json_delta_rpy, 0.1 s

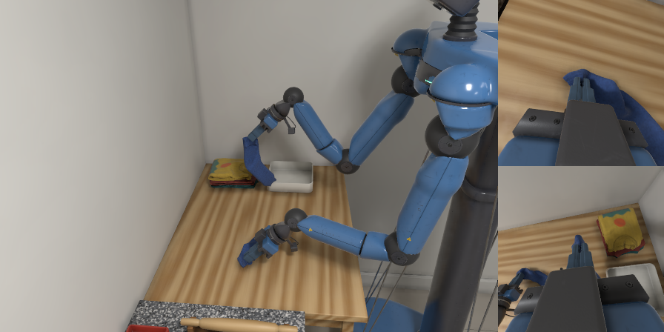R 617 -279 304, 71 0 -71, 0 -100 0, 4. L 595 90 24, 71 3 -71, 5 -100 0, 5. Base. Camera 422 1095 937, 13 -87 -48, -99 -13 -5

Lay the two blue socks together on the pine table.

{"right": {"grip": 0.03}, "left": {"position": {"x": -5.6, "y": 0.9, "z": 1.1}, "rotation": {"roll": 0.0, "pitch": 0.0, "yaw": 2.1}, "grip": 0.06}}
